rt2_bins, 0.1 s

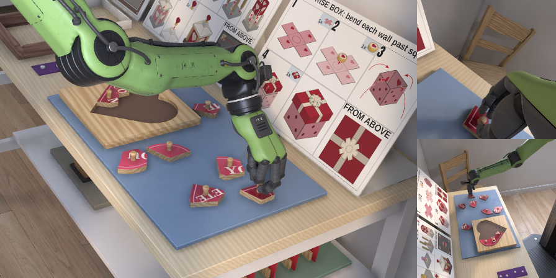R 421 -537 45, 4 8 -100, -29 -95 -9, 15, tips 15 32 124, 24 62 125, 6 63 125, -10 40 66. Base. Camera -519 -1012 795, 71 45 -54, 58 -81 9

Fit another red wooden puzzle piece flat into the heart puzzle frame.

0 128 128 128 128 127 128 220 128 128 128 128 128 128 128 128 128 128 128 128 128 128 128
